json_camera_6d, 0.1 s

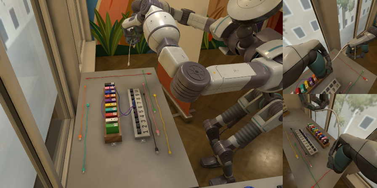R -49 -325 1429, 18 89 42, -77 39 -51, 0, tips 23 46 134, 28 67 137, 9 56 78. L -49 -314 1221, 4 56 83, 97 19 -18, 0, tips 24 -49 134, 28 -65 136, 9 -56 79. Base. Camera 880, 0 -79 -61
{"right": {"position": [-0.049, -0.325, 1.429], "rotation": [0.614, 0.228, -0.756, -0.768, 0.393, -0.505], "gripper": 0.000, "thumb": [0.023, 0.046, 0.134], "index": [0.028, 0.067, 0.137], "middle": [0.009, 0.056, 0.078]}, "left": {"position": [-0.049, -0.314, 1.221], "rotation": [0.254, -0.805, 0.536, 0.966, 0.186, -0.179], "gripper": 0.000, "thumb": [0.024, -0.049, 0.134], "index": [0.028, -0.065, 0.136], "middle": [0.009, -0.056, 0.079]}, "base": [0.000, 0.000, 0.000]}

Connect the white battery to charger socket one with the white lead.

{"right": {"position": [-0.054, -0.366, 1.414], "rotation": [0.553, 0.311, -0.773, -0.821, 0.359, -0.443], "gripper": 0.000, "thumb": [0.028, 0.071, 0.119], "index": [0.032, 0.043, 0.119], "middle": [0.009, 0.056, 0.078]}, "left": {"position": [-0.048, -0.296, 1.226], "rotation": [0.147, -0.880, 0.452, 0.988, 0.112, -0.102], "gripper": 0.000, "thumb": [0.025, -0.059, 0.128], "index": [0.030, -0.055, 0.130], "middle": [0.009, -0.056, 0.079]}, "base": [0.000, 0.000, 0.000]}
